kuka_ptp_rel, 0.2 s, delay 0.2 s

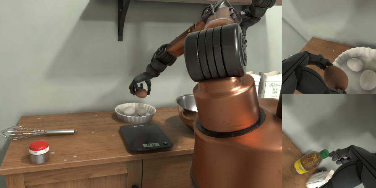R joints -18 25 -31 96 1 22 -13, 566 -259 1166, 0 0 -100, 100 0 0, 81, tips 13 -10 103, 18 89 104, 3 90 105, -11 90 102. L joints -40 86 -64 77 20 26 80, 634 164 939, 21 -9 -97, -36 -93 1, 50, tips 13 -7 105, 20 -69 106, 5 -70 105, -9 -36 47. Torso joints 215. Camera -474 480 1280, 92 -26 -29, -26 -96 3

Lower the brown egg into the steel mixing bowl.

R: PTP_REL {A1 -0.05, A2 0.02, A3 -0.03, A4 -0.01, A5 -0.02, A6 0.00, A7 0.05}
L: PTP_REL {A1 -3.61, A2 -4.04, A3 2.91, A4 4.33, A5 -2.35, A6 -1.64, A7 -5.59}
L: GRIP(35.1)
